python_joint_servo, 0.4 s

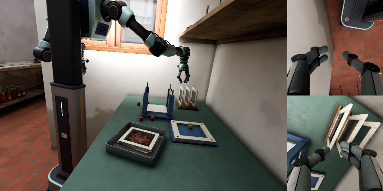R joints 18 49 64 41 -86 25, 471 -633 223, 6 -11 -99, 71 -69 12, 22, tips 0 -20 145, 12 20 146, -12 19 147. L joints -28 8 137 6 -107 12, 263 257 204, 2 2 -100, -99 -11 -2, 32, tips 0 25 145, 12 -24 147, -12 -24 147. Torso joints 871. Base. Camera -790 -778 437, 89 35 -28, 38 -92 7
right.servo_j([0.321, 0.863, 1.123, 0.720, -1.493, 0.443])
right.gripper.move(0.022)
right.move_thumb(0.000, -0.020, 0.145)
right.move_index(0.012, 0.020, 0.146)
right.move_middle(-0.012, 0.019, 0.147)
left.servo_j([-0.483, 0.143, 2.387, 0.109, -1.876, 0.208])
left.gripper.move(0.032)
left.move_thumb(0.000, 0.025, 0.145)
left.move_index(0.012, -0.024, 0.147)
left.move_middle(-0.012, -0.024, 0.147)
torso.move(0.871)
base.move(0.000, 0.000, 0.000)

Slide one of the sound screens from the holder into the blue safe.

right.servo_j([0.421, 0.755, 1.007, 0.556, -1.455, 0.715])
right.gripper.move(0.023)
right.move_thumb(0.000, -0.021, 0.145)
right.move_middle(-0.012, 0.019, 0.146)
left.move_index(0.012, -0.023, 0.147)
